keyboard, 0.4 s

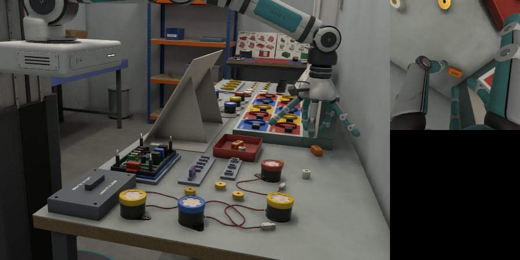R 348 288 1053, 0 100 1, 40 0 92, 55, tips 0 -36 146, 112 -37 130, 21 28 146, -21 28 147, -113 -37 129. Base. Camera 1168, 1 28 96, 100 -4 0

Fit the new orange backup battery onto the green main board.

> d4 f8 w2 i1 l1
